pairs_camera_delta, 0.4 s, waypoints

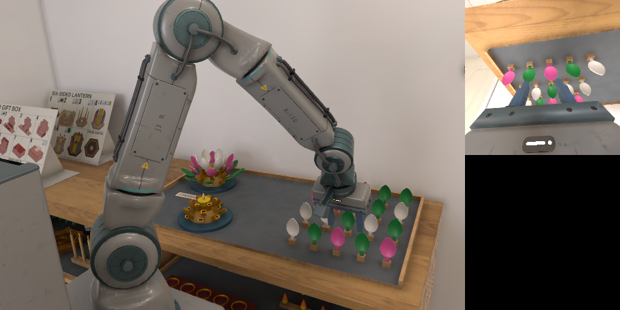R 254 152 914, 27 72 64, -85 -14 51, 55. Base. Camera 568, -5 -94 -33

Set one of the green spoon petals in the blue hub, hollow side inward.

position x=+31 y=+25 z=-7 rotation rx=+1.0 ry=-1.9 rz=-1.7 grip=-8 | base forward=+0 left=+0 turn_left=+0.0
